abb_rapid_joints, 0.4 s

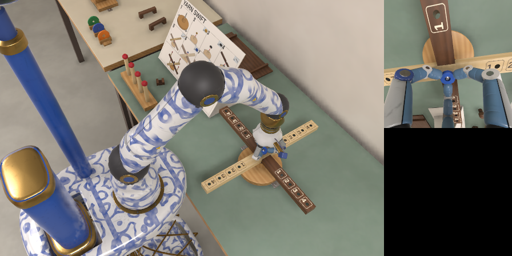R joints 27 30 18 111 -12 40 -143, 487 -82 101, 2 2 -100, -78 63 0, 23, tips 0 -21 132, 17 9 132, -16 9 132. Torso joints 585. Base. Camera -27 -501 1103, 29 51 -81, 85 -52 -2
MoveAbsJ [26.8,29.7,18.5,110.9,-11.6,40.3,-143.1], vmax, fine, tool0;
g_MoveTo 23.2;
Set_thumb [0.0,-20.6,132.0];
Set_index [17.2,9.5,132.5];
Set_middle [-16.1,9.2,132.5];
Set_torso [585.1];
Set_base [0.0,0.0,0.0];

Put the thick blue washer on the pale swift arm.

MoveAbsJ [26.6,30.5,18.2,110.9,-12.0,39.5,-142.8], vmax, fine, tool0;
g_MoveTo 8.1;
Set_thumb [0.0,-17.3,130.4];
Set_index [13.5,7.4,130.7];
Set_middle [-11.9,6.8,130.4];
Set_base [-0.1,-0.3,0.0];
